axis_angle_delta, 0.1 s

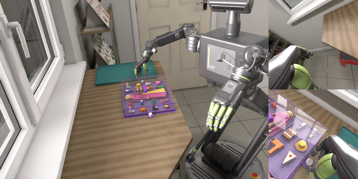R 247 -482 39, 7 25 -96, 96 -27 0, 16, tips 15 25 124, 15 68 125, 7 43 74, -10 41 65, -21 39 60. L 452 288 242, 0 0 -100, -100 0 0, 96, tips 15 12 123, 21 -106 124, 4 -106 125, -13 -107 122, -28 -104 102. Base. Camera 1033 702 762, -45 -75 -49, -82 56 -11

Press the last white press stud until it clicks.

right position: 0.0 -0.1 -0.8; rotation: -0.29 0.96 -0.07 0.1; gripper: 1.6; thumb: 0.0 0.1 0.0; index: 0.0 0.0 0.0; middle: 0.0 0.0 0.0; ring: 0.0 -0.1 0.1; little: 0.0 0.0 -0.1
left position: 0.0 0.0 0.0
base: 0.0 0.0 0.0
